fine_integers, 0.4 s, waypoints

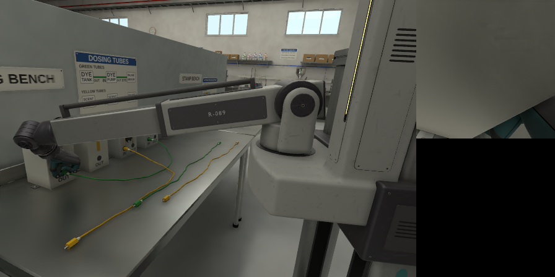R 810 -93 37, 20 -9 -98, -45 -89 -1, 0, tips 14 35 103, 19 62 105, 7 32 70, -8 29 64, -17 31 56. Base. Camera 212 652 443, 9 -96 -27, -99 -11 6
81040,-9289,3725,29967,-7186,3318,0,1429,3520,10326,1856,6219,10524,665,3248,6956,-805,2880,6394,-1742,3082,5607,0,0,0

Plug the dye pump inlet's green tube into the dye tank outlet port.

81038,-9311,3700,29962,-7196,3334,1282,1634,2439,10416,1784,7081,10531,664,3444,8133,-861,2981,7018,-1736,3077,6332,10,9,-1
